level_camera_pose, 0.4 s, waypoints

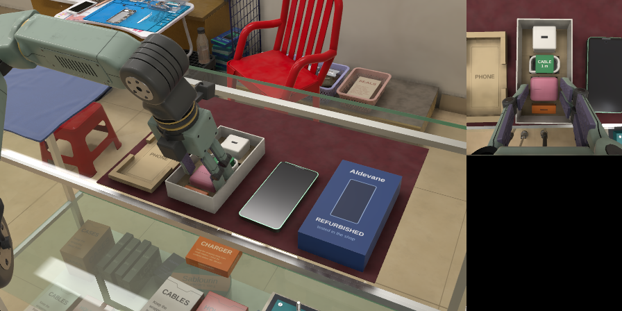R -83 553 660, 16 95 28, 87 0 -50, 57. Camera 1498, -4 62 78, 100 6 0
R479638415516595528587500450057

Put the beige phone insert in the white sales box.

R478625417517595528586499450057
